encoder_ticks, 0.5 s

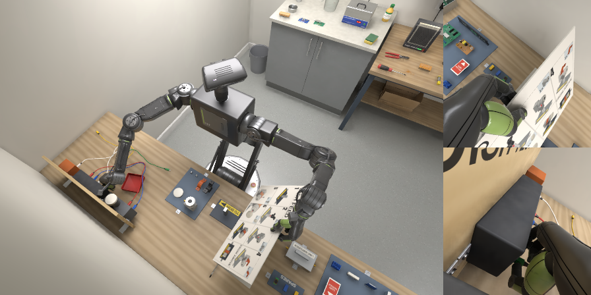R joints 84 30 -115 53 59 -77 128, 635 -399 65, 19 -8 -98, 3 -100 9, 5, tips 15 32 107, 18 60 109, 7 45 63, -10 43 55, -22 42 50. L joints 5 94 26 87 -81 93 -105, 416 504 402, 22 -66 -72, -49 -71 50, 0, tips 22 -46 121, 23 -59 124, 6 -52 122, -10 -43 56, -22 -42 51. Torso joints 446. Base. Camera 687 510 1364, -41 -33 -85, -56 83 -5
3002,2386,744,2651,2715,1177,3507,5,15,32,107,18,60,109,7,45,63,-10,43,55,-22,42,50,2104,3120,2344,3039,1131,3102,856,0,22,-46,121,23,-59,124,6,-52,122,-10,-43,56,-22,-42,51,446,0,0,2048

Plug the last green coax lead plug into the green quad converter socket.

3064,2457,716,2812,2715,1127,3566,14,17,26,106,17,67,108,6,44,73,-10,40,62,-22,39,59,2108,3118,2346,3039,1132,3108,856,0,18,-86,87,19,-33,110,4,-34,110,-10,-44,56,-21,-41,52,445,0,0,2047
